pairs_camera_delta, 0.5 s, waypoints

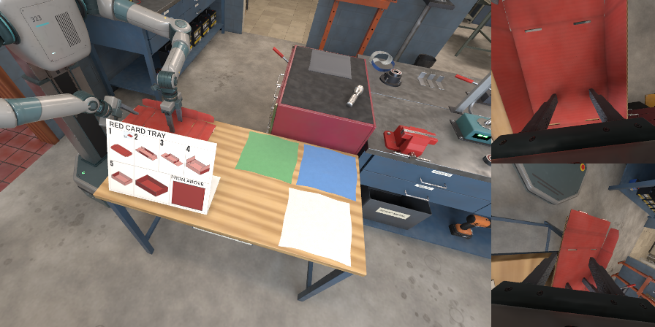R -548 -202 1109, 21 11 97, 16 -98 8, 80. L -366 -205 1199, -8 62 78, 26 -74 62, 80. Base. Camera 1650, 8 -62 -78

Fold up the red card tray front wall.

R: position x=+11 y=-32 z=+23 rotation rx=+0.4 ry=+0.2 rz=-0.6 grip=-1 | L: position x=-1 y=+4 z=+4 rotation rx=+0.0 ry=-0.3 rz=-0.2 grip=+1 | base forward=+0 left=+0 turn_left=+0.0
